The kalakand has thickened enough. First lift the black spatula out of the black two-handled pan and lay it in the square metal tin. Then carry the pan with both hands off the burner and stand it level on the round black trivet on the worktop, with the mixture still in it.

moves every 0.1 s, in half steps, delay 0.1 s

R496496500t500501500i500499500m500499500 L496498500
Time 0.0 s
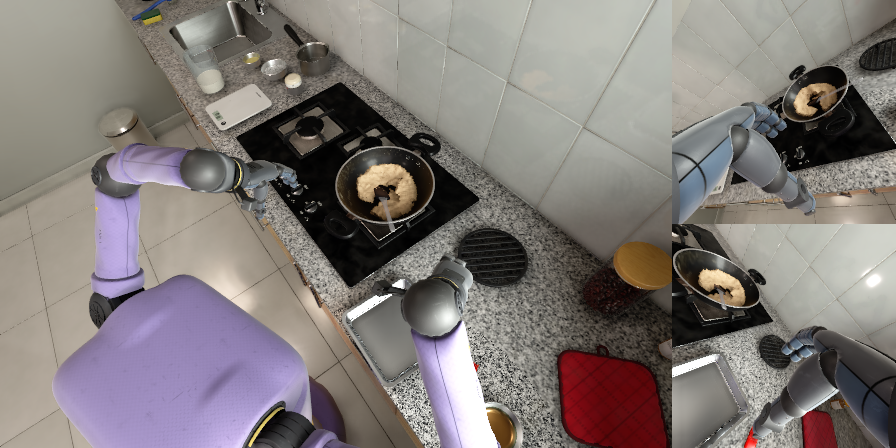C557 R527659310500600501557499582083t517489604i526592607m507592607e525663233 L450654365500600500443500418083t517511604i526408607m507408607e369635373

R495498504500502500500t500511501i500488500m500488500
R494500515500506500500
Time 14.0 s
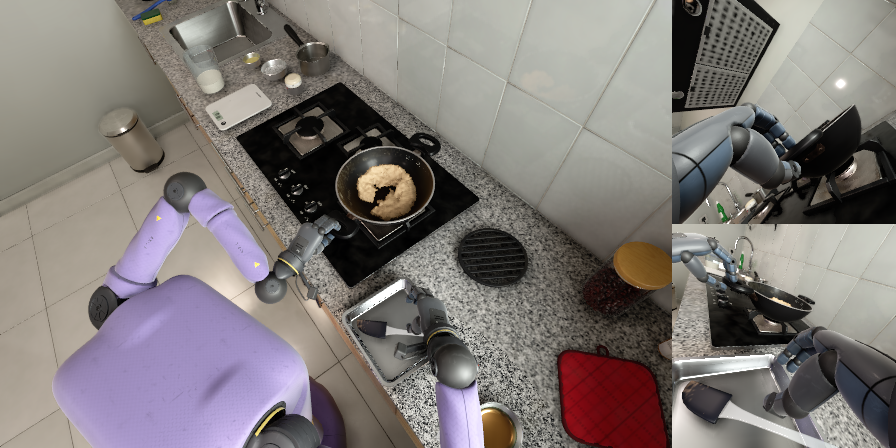C557 R519701317470591527519478596042t517512606i526569606m507569606e522690212 L475692366548557566466582454015t517479606i526448607m507448607e396656375

R502484520524472491500 L493498503500502500500
R504484521524474491500 L489498507500506500500
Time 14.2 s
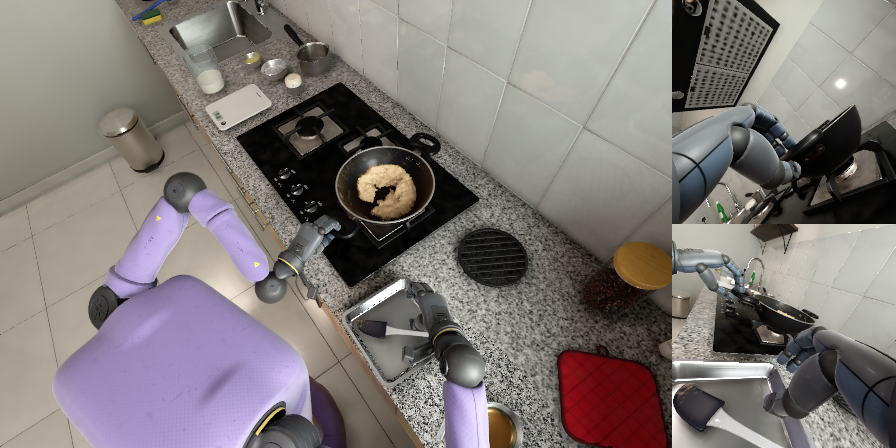C557 R520700319469589533509468594042t517512606i526569606m507569606e523690213 L475692366548557566466582454015t517479606i526448607m507448607e396656375

R507484527527476490500 L482500515498510499500
R510480534528478489500 L476500521498516499500
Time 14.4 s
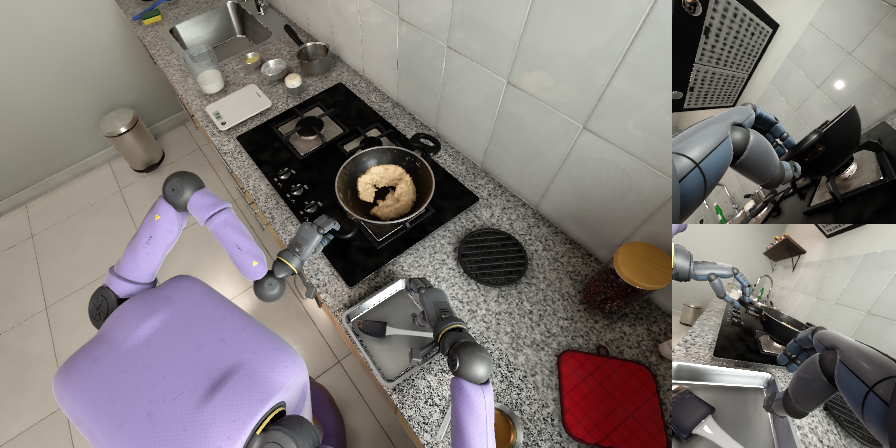C557 R521698322468586539496458590042t517512606i526569606m507569606e524689215 L474692367550557565464582455015t517479606i526448607m507448607e392655377

R517478542528484489500e516486535 L473500530500520500500t500498500i500502499m500501499
R520476549530490488500e518482536 L469498537500526500500t501484496i500510495m500506497
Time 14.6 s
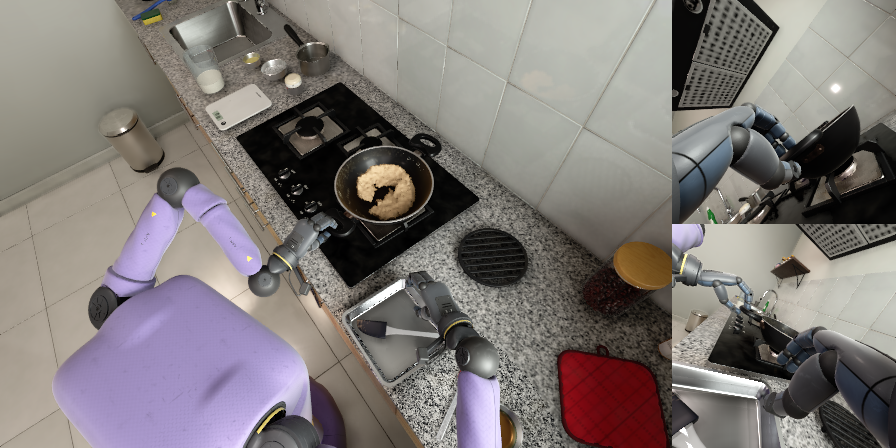C557 R522696325468584544489451586042t517512606i526569606m507569606e525689217 L472692369553557562463582456015t517479606i526448607m507448607e389655379

R522474553528500489500 L464498544500530500500t503471490i500519490m500511495
R524474554525508489500 L462498552500534500500t504464483i500524486m500514494
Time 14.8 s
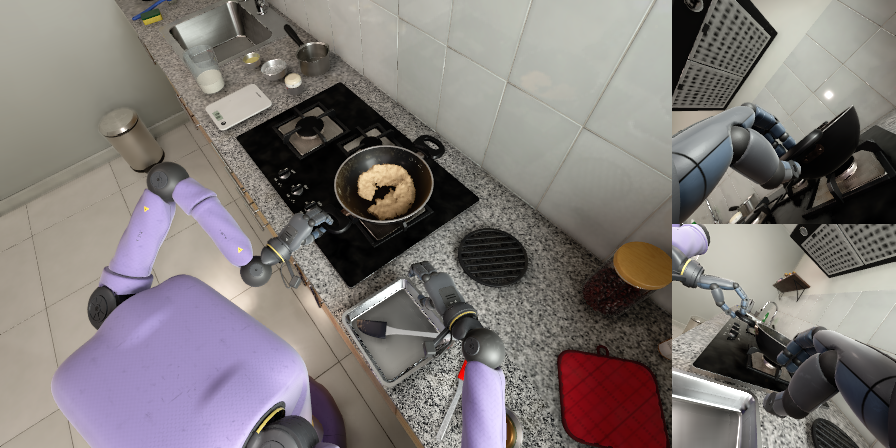C557 R524694331469580552483442580042t517512606i526569606m507569606e526687221 L469692372559557557459582460012t517477605i526449606m507449606e381654384

R526476555522514490500 L463498557500536500500m500513494
R526478555520520491500 L467498559498536499500t505465483i500523486m500513494
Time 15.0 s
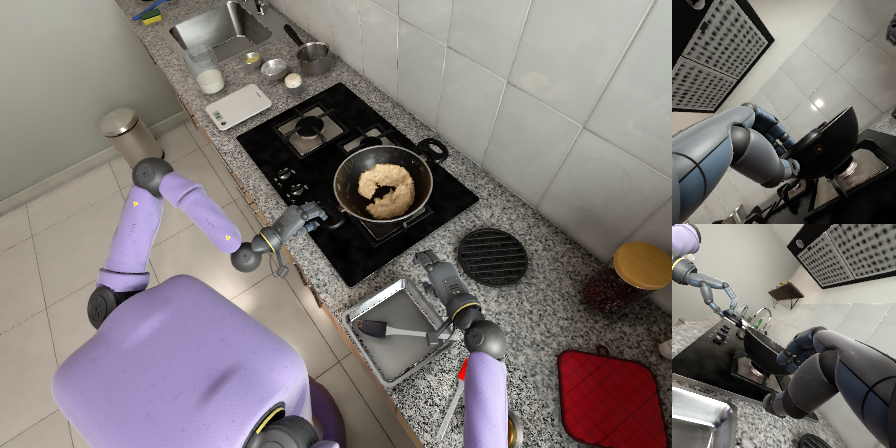C557 R527691337474576560483435574042t517512606i526569606m507569606e528686224 L466692377565557549454582466009t517475605i526451606m507451606e370656389

R526476555519524492500 L473496561498536499500e393536527
R526478555516528496500 L475496565498536499500e405540518
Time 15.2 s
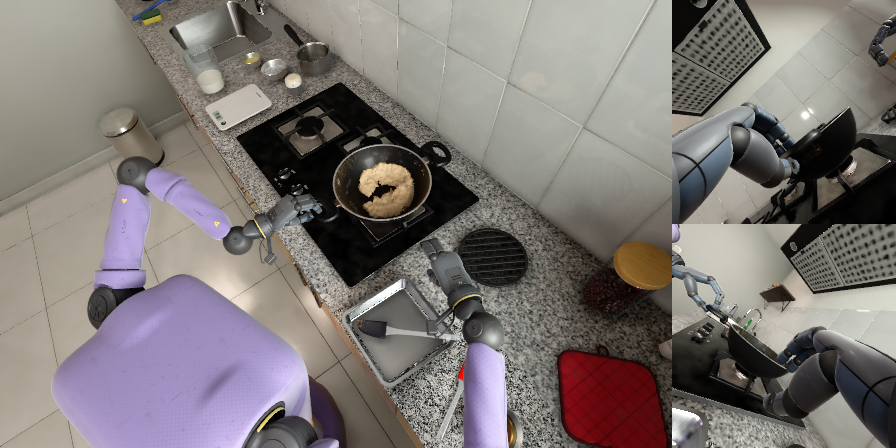C557 R530689344481572567486430570042t517512606i526569606m507569606e529686228 L463692383572557540450582473008t517475605i526451606m507451606e357659394

R526480555514530497500 L482496566498536499500e421550516
R524478554514530497500 L486498566498536499500
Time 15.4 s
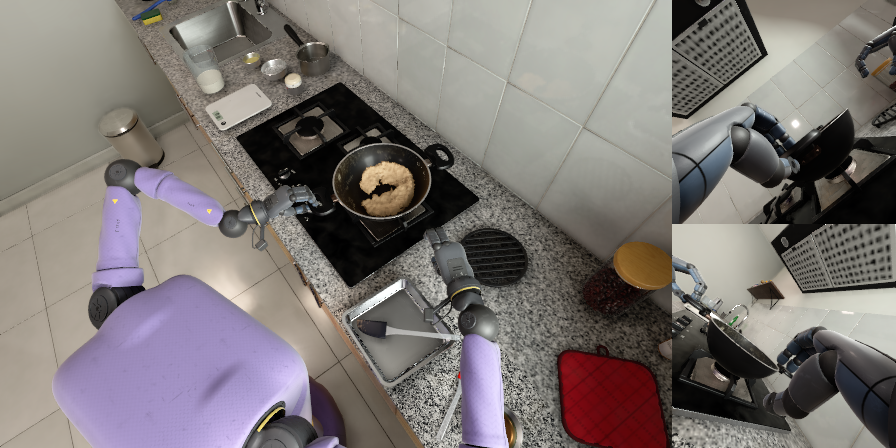C557 R534687350489568573492426567042t517512606i526569606m507569606e530685231 L461692390577557530447582480008t517475605i526451606m507451606e346663396

R521480547513530498500 L489498561500534500500
R519480542511528497500 L495498555499532502500
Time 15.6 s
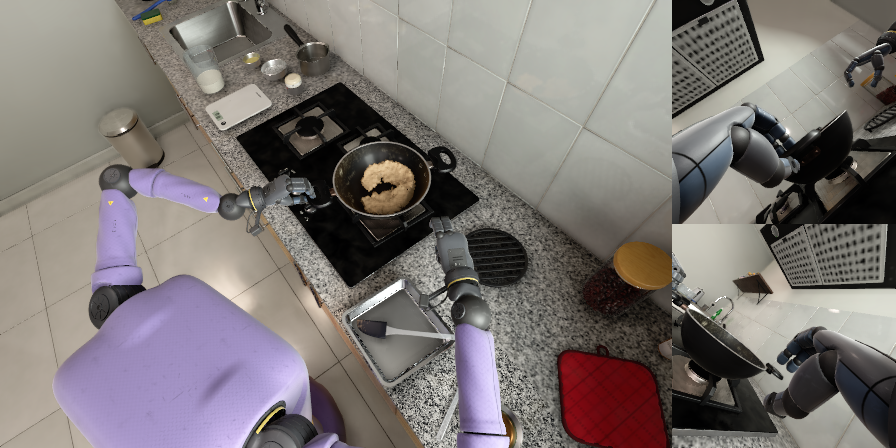C557 R537685356498564577498423564042t517512606i526569606m507569606e530681235 L459691396580557519445582487008t517475605i526451606m507451606e339669397

R517480534509524496500e487426541 L498498546499528502500
R517488526505522499500e489450538 L500500539499522502500
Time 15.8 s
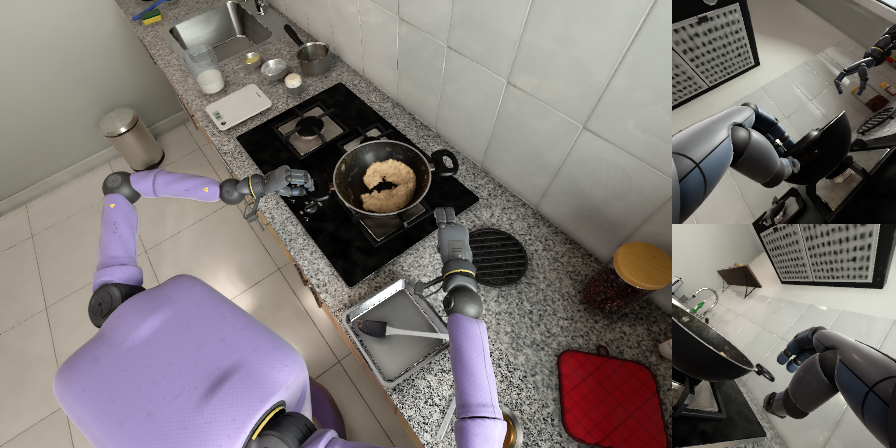C557 R540682362508560580505420560042t517512606i526569606m507569606e528669241 L459691404582557507443582496008t518475605i526451606m507451606e336684400

R514494523504518500500e490462536 L503500534499518502500
R511490521505516499500e490466536 L503500530499518502500
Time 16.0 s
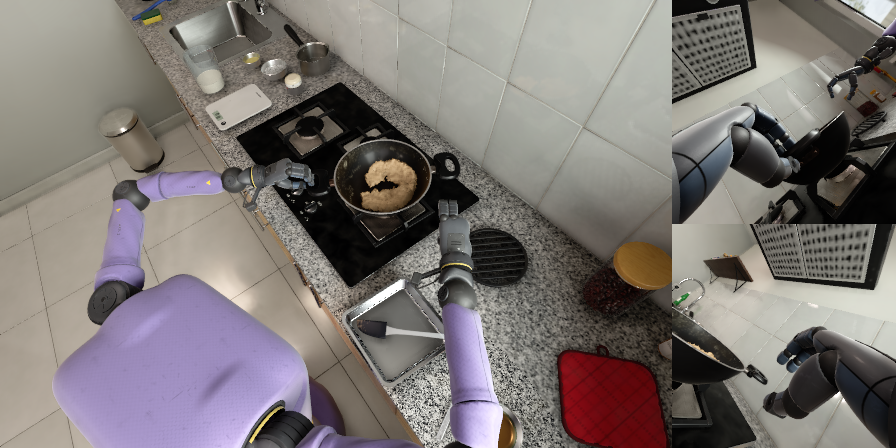C557 R541681365513559580509419558042t517512606i526569606m507569606e528666242 L459691407582557502443582499008t518475605i526451606m507451606e336689400

R510490518505514499500 L504500528498518499500
R508492514503512499500 L504500521498514499500
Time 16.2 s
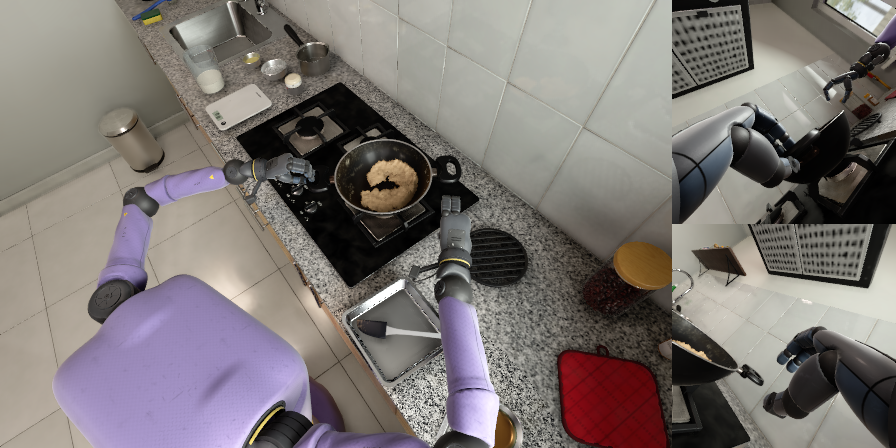C557 R543681367517557580512418556042t517512606i526569606m507569606e526663246 L459691411582558497443582503008t518475605i526451606m507451606e339696401

R506496510501508498500 L504500512498510499500
L502500504
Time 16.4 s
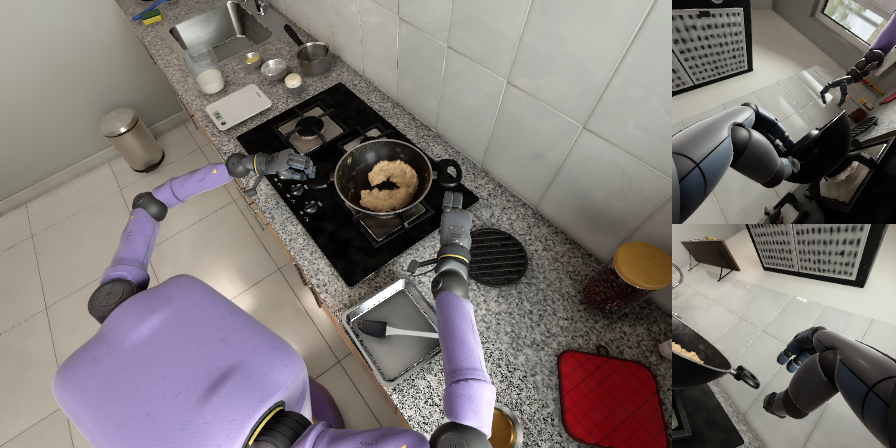C557 R544680369521556580514417554042t517512606i526569606m507569606e526660248 L459691414582557493443582505008t518475605i526451606m507451606e341701401

L502500497499504502500
L503500495499502502500
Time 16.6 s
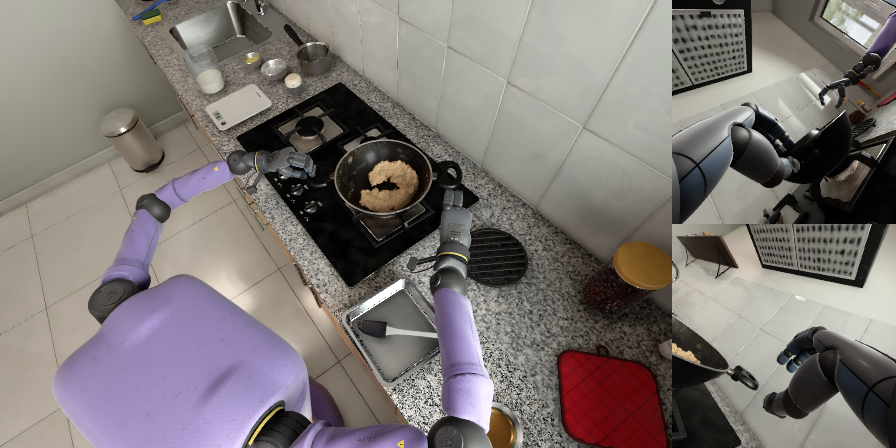C557 R545680370523556580515417554042t517512606i526569606m507569606e525659249 L459691415582556491444583507008t518475605i526451606m507451606e343703401

hold
hold
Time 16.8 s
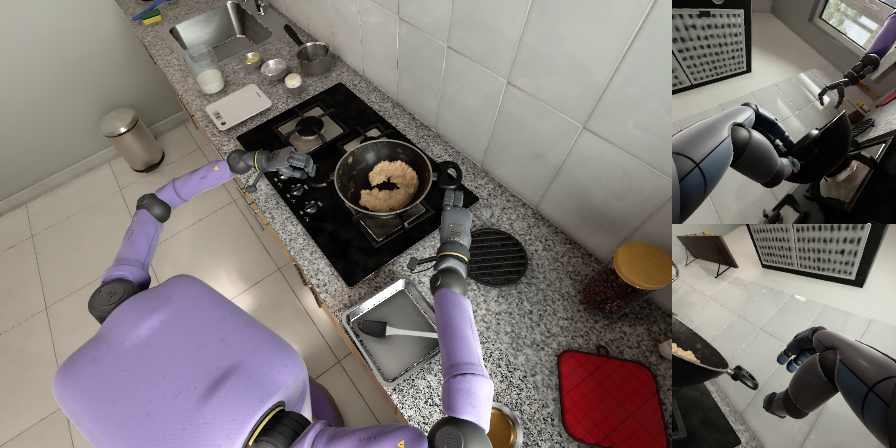C557 R545680370523556580515417554042t517512606i526569606m507569606e525659249 L459691415582557491444582507008t518475605i526451606m507451606e343703401

hold
R500502507504500500500t500502500i500499500
R501508517510500499500t501510499i500494499m500497500 Lt503466483m500512495
